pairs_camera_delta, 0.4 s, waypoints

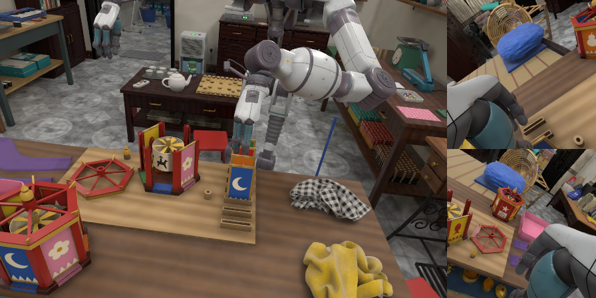R -423 -365 1139, -8 84 54, -27 50 -82, 26, tips 22 35 153, 30 82 155, 6 81 154. L 50 -16 885, -10 83 54, 15 -53 84, 27, tips 21 -34 153, 30 -82 155, 6 -81 154. Camera 694, 8 -84 -54

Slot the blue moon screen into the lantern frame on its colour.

R: position x=+0 y=+0 z=+0 grip=-1 thumb thumb_x=+0 thumb_y=+0 thumb_z=+0 index index_x=+0 index_y=+0 index_z=+0 middle middle_x=+0 middle_y=+0 middle_z=+0 | L: position x=+4 y=+21 z=+9 rotation rx=+0.5 ry=-1.6 rz=-2.2 grip=-1 thumb thumb_x=+0 thumb_y=+0 thumb_z=+0 index index_x=+0 index_y=+0 index_z=+0 middle middle_x=+0 middle_y=+0 middle_z=+0
